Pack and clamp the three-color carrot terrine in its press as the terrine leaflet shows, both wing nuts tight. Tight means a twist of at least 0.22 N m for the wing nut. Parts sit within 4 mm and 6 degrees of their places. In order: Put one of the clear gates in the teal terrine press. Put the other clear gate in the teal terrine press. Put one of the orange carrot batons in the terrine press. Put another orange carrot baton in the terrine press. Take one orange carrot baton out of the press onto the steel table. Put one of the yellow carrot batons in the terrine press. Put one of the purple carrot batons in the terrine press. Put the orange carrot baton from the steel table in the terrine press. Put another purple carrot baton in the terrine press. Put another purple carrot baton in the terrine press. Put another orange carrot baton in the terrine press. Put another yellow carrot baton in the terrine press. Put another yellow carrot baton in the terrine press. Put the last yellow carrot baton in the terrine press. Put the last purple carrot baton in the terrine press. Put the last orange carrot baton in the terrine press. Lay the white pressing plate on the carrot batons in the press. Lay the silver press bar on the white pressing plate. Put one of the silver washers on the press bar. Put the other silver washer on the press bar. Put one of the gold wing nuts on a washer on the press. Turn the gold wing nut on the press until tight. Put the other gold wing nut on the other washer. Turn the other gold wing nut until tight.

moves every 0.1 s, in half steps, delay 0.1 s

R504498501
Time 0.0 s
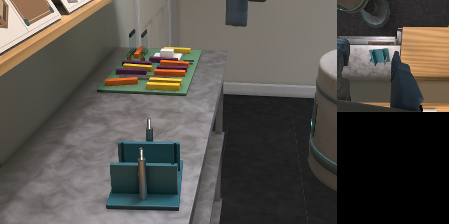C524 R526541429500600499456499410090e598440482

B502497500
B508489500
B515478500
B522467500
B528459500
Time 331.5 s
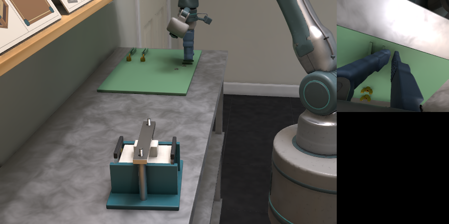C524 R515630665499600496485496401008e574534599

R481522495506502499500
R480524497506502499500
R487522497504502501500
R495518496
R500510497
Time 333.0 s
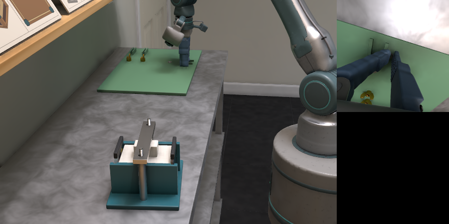C524 R511637668499600500483500401008e571537602

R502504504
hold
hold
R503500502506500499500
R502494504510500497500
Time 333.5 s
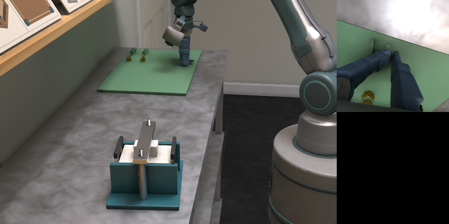C524 R511637668499600500483500401008e571538602

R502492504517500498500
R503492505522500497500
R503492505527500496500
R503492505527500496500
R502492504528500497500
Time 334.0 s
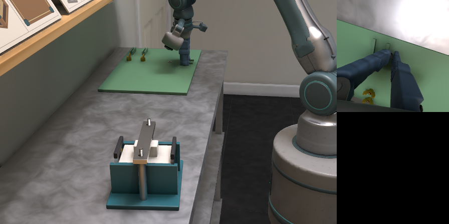C524 R512636669502598518483518403008e572535597

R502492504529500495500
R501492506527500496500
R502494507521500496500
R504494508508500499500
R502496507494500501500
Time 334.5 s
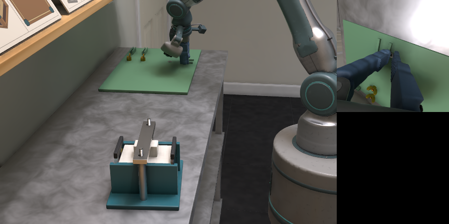C524 R512635671506592540484540410008e572532590

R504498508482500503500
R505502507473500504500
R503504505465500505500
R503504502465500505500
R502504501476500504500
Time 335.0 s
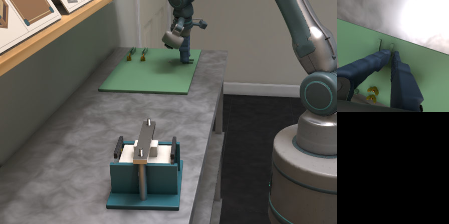C524 R512634672502598519483519403008e572534596

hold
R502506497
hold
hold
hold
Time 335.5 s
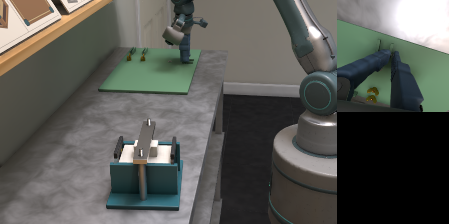C524 R512634672501599513483513402008e572536599

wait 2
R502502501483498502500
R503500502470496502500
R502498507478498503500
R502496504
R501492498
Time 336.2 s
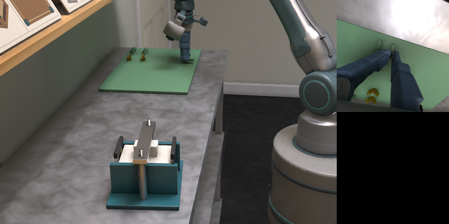C524 R512633674500600499484499401008e571539605

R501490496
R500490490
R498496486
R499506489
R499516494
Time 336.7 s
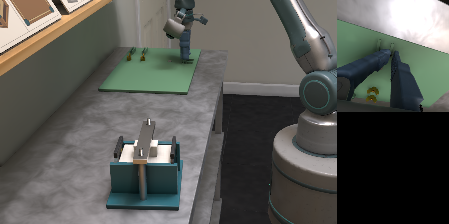C524 R512632673500600499484499401008e571539604

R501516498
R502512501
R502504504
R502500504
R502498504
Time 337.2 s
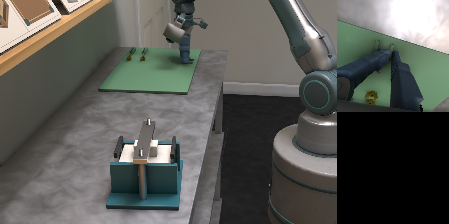C524 R512636673500600498484498401008e570540605

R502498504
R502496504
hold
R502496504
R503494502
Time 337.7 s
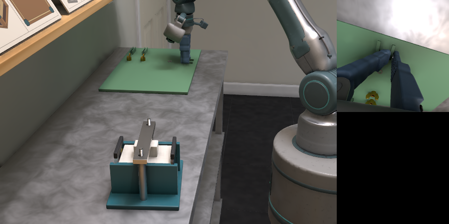C524 R512636674500600498485498401008e570540606

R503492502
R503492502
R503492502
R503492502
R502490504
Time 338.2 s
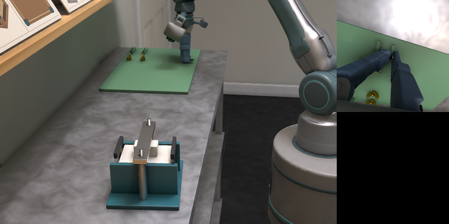C524 R512635674499600498485498401008e570540606

R503490505
R503494502
hold
hold
hold
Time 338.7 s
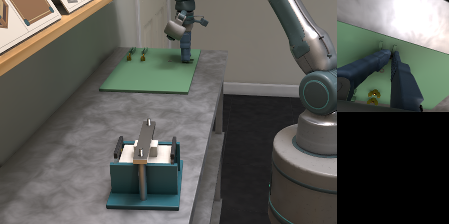C524 R513634675500600498485498401008e571540606

hold
R500496497
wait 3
R501488496497500500505
R502480494494500501506
R505480494489500501500
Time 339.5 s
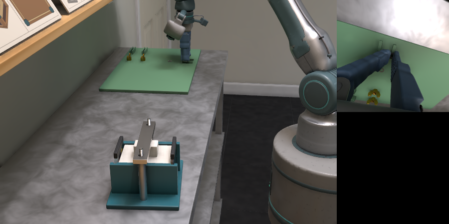C524 R512633675499600498485498401010e570540606

R506484492483500502505
R506486492479500504500
R505486491479500504503
R505488491482500503500
R505490491485500503500
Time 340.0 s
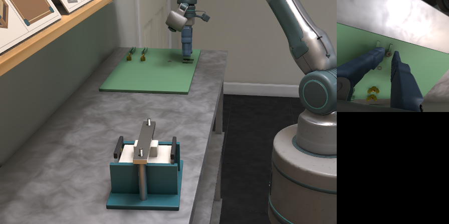C524 R514629674497598483485482403022e571543611

R503492493
R502496497497500500500
hold
hold
hold
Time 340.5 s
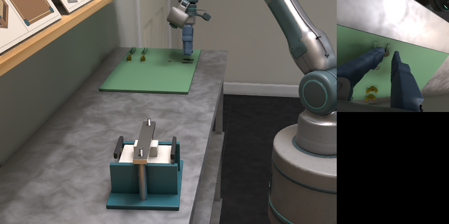C524 R514628673496597476485475404022e571545613

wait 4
R495508496500500500496
R490520497
R490526497
R493524497502498501500
R497520498
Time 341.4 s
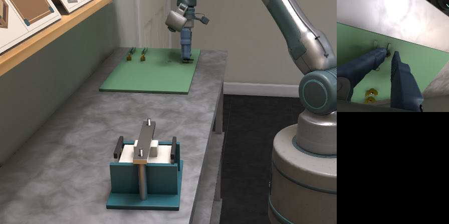C524 R512632673496597475485475404018e569546614

R500514497
R501512498
R502510497
hold
hold
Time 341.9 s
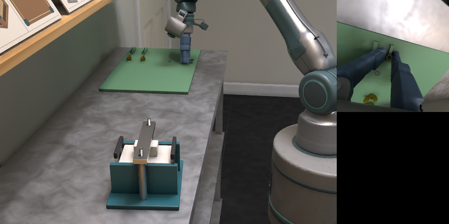C524 R512637673496597476486475404018e569547615

R500498497
R501496498
hold
R502496501500500500497
hold
R501500498
hold
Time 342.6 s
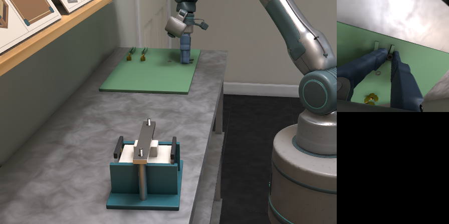C524 R512637673496597476486475404015e569548615

R501498496500500500496
hold
hold
hold
R501482498
R501464498
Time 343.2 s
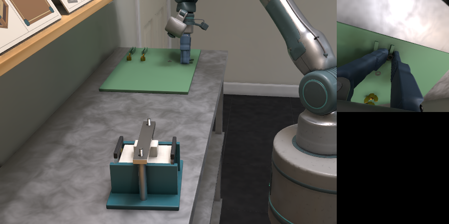C524 R512637673496597476486475404014e569548615

R501452496
R500452490
R498464473500502500500
R496476451
R491482421500502500500
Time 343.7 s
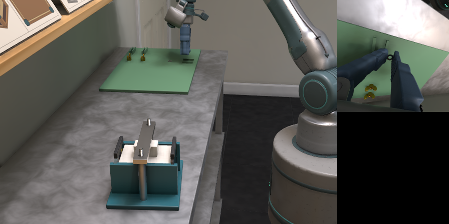C524 R512627671495597476486475404014e570544612

R489480399500504500500
R488476383
R488476378500504500500
R486476376500504500500
R486476376497504500500
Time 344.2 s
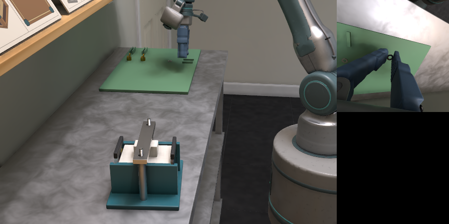C524 R509622644495597476483476405014e575532594

R488476378497504500500
R488476378497504500500
R487476375500504500500
R486476376500504500500
R486476376497504500500
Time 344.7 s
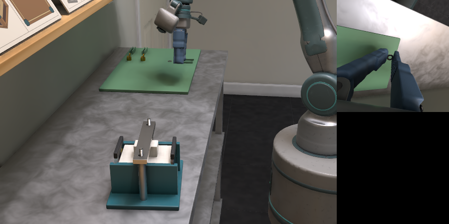C524 R505617611494597476479476405014e583523576

R486478376497504500500
R486478376497504500500
R486476376499504502500
R485476378499504502500
R488478378497504500500
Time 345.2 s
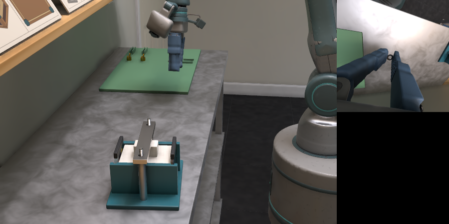C524 R501611577493597477475476406014e591520563

R486478376497504500500
R485478378497504500500
R485478378496504502500
R485478378496504502500
R486480376497504500500
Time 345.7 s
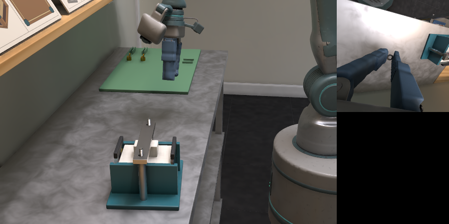C524 R497606544492597477471475407014e594519557

R485482375497506500500
R485482375
R485482378499504502500
R485484378499504502500
R485486375496504502500
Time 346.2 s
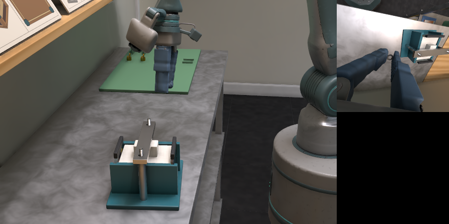C524 R494602511492597477467476409014e589520551

R485490375496504502500
R483494377497504500500
R483498377497504500500
R483502377497506500500
R484506382
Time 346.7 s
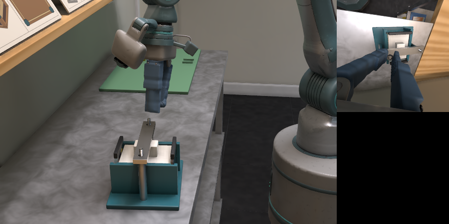C524 R489600477491597477464475410014e578525538

R485510391499504502500
R487512413
R492514440
R497516469
R499520489
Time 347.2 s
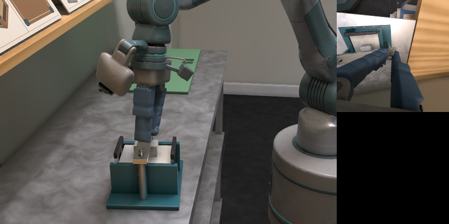C524 R486604451490597477461475411014e568533524

R500512497
hold
hold
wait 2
R503496502500502500500
R503498505
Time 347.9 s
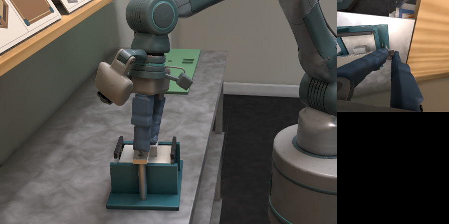C524 R485607449490597476461474411014e567534523

hold
hold
hold
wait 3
R496504502
R490510503499498502500
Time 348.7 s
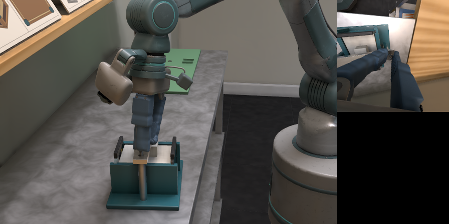C524 R485607450490597477460474412014e567534523

R492512501
R500508500
hold
hold
R502498501
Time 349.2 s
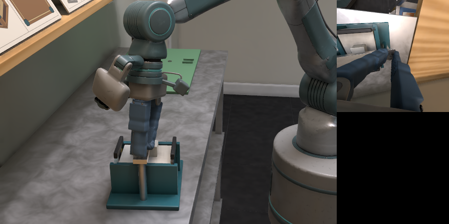C524 R484610450489597476461474412014e566535523

hold
hold
R504496501
hold
hold
hold
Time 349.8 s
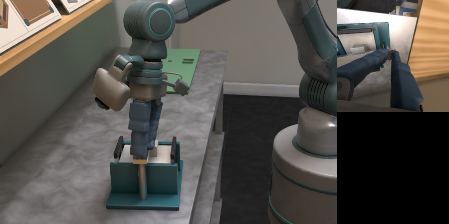C524 R484610450489596476461474412014e566535523

R504498501
hold
R503498500
hold
hold
hold
R503498502
hold
hold
hold
hold
R503498502
hold
hold
hold
hold
R502498501
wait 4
R502498501
hold
hold
hold
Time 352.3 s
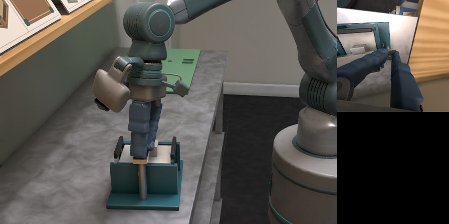C524 R484610450489596476461474412014e566535523

hold
hold
hold
R501498498
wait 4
R503498500
hold
hold
hold
R502496501
hold
hold
R502496501500500500512
hold
hold
hold
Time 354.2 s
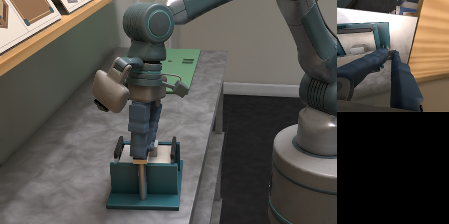C524 R484611450490597476461474412014e565535522

R504498501
hold
hold
hold
R503484500
R503468500
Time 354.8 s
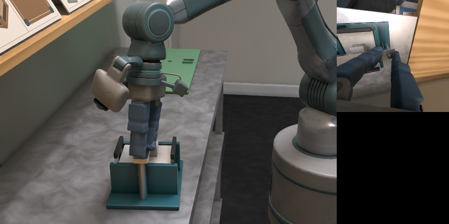C524 R483610450490597476461474412025e565535522

R503460505500502500500
R503464518501506498500
R505476542502512497500
R508486567505520494500
R510490593506526492500
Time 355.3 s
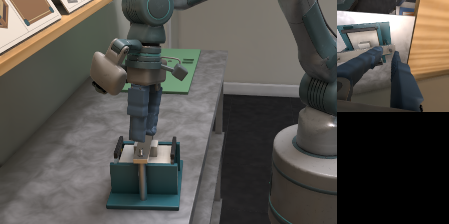C524 R484603454490597478457475413026e567534525

R511492611509532492500
R512496620512534492500
R514498621512534492500
R512502622511534493500
R512502622512534494500
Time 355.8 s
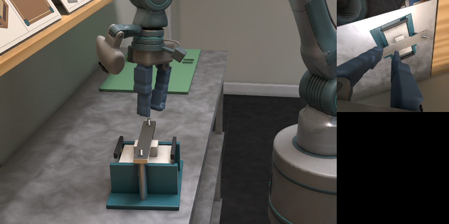C524 R486602483492599487432486428026e574527536

R514504621512534494500
R514508621514534496500
R512510622514534496500
R512510622515534497500
R512512622515534497500
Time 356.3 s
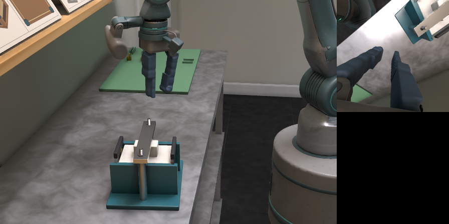C524 R488604516495600499412495453026e580523546

R511512621514534498500
R511512621516534500500
R511512621516534500500
R511512621516532500500
R509512623516532502500
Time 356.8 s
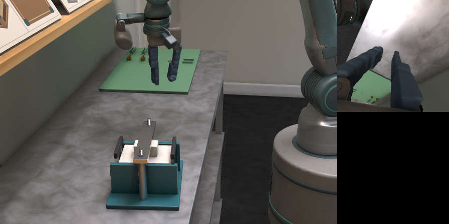C524 R491608549498599512402501483026e583522553

R509512623517532504500
R509512623517532504500
R508514621516532502500
R508514621516532505500
R508514621518530507500
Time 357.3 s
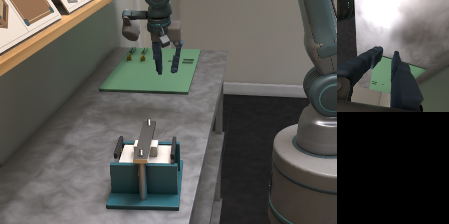C524 R493612582502597524401499513026e582522559

R508514621518530507500
R508514621518530507500
R507512623518530507500
R507514623518528509500
R506514620518528509500
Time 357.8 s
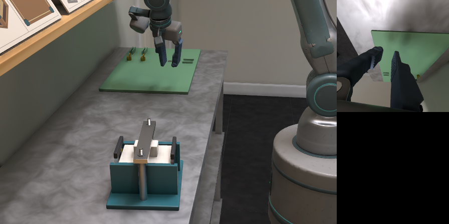C524 R495617614506593536409490540026e577524566

R506514620520528511500
R505516622520528511500
R508518621520528511500
R506516620521528512500
R506518620520526513500
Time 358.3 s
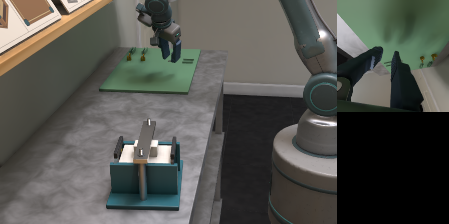C524 R496622647509587548424475560026e569529577

R505518619520524513500
R504518611518522512500
R504516595517520511500
R502512571513514510500
R502508545509508507500
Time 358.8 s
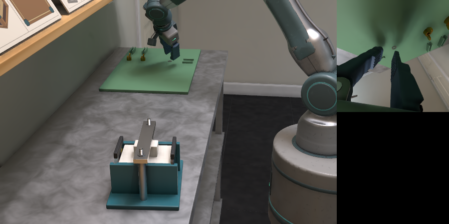C524 R498627677512580558443457571026e562537590

R501502521507504503500
hold
hold
hold
hold
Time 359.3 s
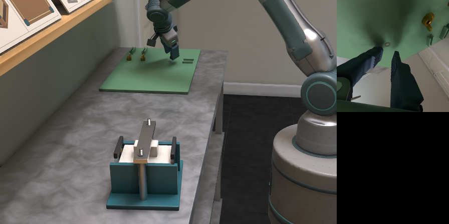C524 R498628684513578562448452571026e561539593

hold
R501496496
R499496494
hold
hold
R501498498
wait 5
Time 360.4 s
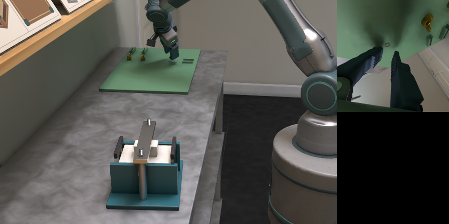C524 R498628683513578562448453571026e560539593

R501498498500500500474
hold
hold
hold
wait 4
R507504498
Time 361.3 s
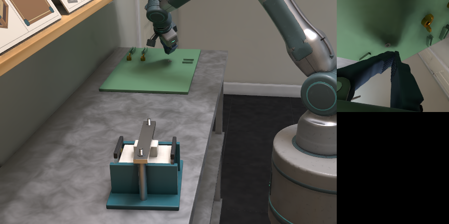C524 R498628683513578562448453571000e560539593

R515518497
R518526497499500502500
R514526498
R508524499
R502520497
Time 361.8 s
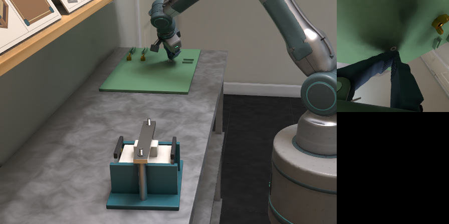C524 R501634683512578561448453571000e561539594

R500510497
R500506497498500499500
hold
hold
R502504494
R506500489
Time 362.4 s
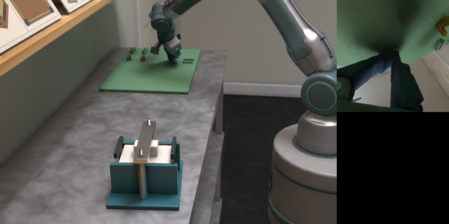C524 R501636683512578561448453571000e560540594

R509500479
R512500469
R515500466
R515500466
R513500467
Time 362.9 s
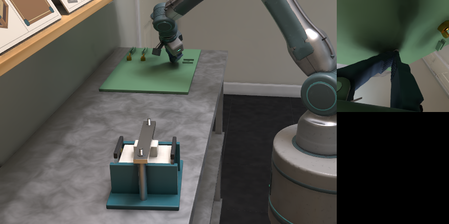C524 R503636678512578561448452571000e562537591

R514500470
R518500474
R523500477
R528500487
R533498493
